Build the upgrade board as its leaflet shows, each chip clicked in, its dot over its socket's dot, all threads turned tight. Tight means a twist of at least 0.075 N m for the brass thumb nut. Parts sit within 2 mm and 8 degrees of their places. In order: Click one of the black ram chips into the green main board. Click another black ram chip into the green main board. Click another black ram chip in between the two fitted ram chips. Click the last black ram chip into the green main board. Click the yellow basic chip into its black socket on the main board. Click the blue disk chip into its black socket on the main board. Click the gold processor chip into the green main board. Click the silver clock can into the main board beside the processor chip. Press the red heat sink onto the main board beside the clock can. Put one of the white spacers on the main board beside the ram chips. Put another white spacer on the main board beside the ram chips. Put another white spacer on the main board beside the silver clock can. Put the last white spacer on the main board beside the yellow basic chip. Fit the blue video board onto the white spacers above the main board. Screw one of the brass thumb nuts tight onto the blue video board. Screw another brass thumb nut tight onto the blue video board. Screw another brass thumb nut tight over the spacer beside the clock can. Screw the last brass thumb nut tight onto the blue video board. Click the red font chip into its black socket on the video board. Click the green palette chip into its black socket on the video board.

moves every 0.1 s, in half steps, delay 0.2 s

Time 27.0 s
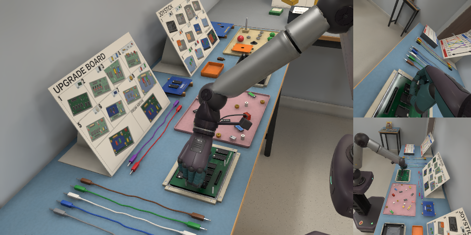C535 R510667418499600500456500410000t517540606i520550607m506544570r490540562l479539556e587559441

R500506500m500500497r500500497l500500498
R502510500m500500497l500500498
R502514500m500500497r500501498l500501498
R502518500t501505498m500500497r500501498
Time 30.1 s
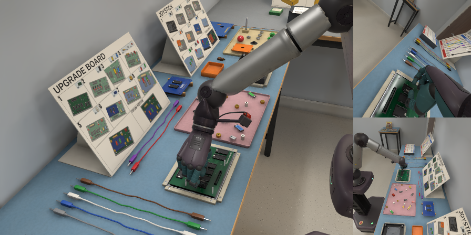C535 R510664418499600500456500410011t517529607i517566608m507544573r490540565l478539556e589558441

Rr500500501
Rl500500502
hold
hold
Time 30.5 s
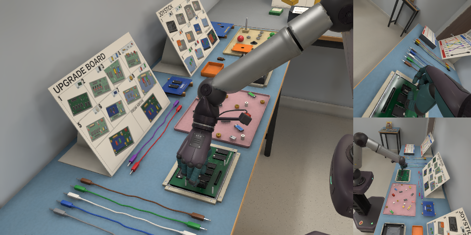C535 R510663418499600500456500410012t517528606i517566608m507543574r490540566l478539559e589558441

R502500502500498500500
R502504506498494500500
R505508510498492498500
R505510512498490498500
R505510512500492498500
R502510508500494500500
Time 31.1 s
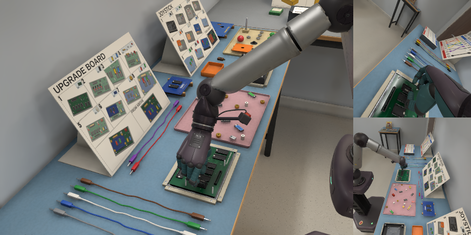C535 R510664419500600499459499409012t517528606i517566608m507543574r490540566l478539559e588559442

R502512506
R502514502
R502514502
R502512500
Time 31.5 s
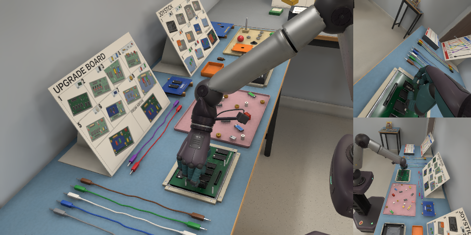C535 R510667420500600499462500408012t517528606i517566608m507543574r490540566l478539559e586560443

R502508500
hold
hold
Rt500502500i500498500
